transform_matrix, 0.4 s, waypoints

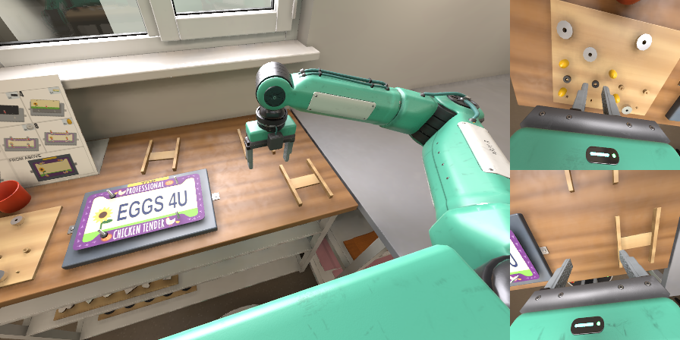R 500 -166 117, 0 -1 -100, 0 -100 1, 92. L 466 582 50, 1 0 -100, 0 -100 0, 27. Base. Head -16 48. Camera 130 -20 519, 64 -19 -75, -28 -96 0
right matrix: 1.000 -0.003 0.005 0.500 -0.003 -1.000 -0.005 -0.166 0.005 0.005 -1.000 0.117; gripper: 0.092
left matrix: 1.000 0.000 0.009 0.466 0.000 -1.000 -0.001 0.582 0.009 0.001 -1.000 0.050; gripper: 0.027
base: 0.000 0.000 0.000
head: -0.281 0.839

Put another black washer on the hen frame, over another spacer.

left matrix: 1.000 0.000 0.009 0.467 0.000 -1.000 -0.001 0.582 0.009 0.001 -1.000 0.028
head: -0.282 0.838
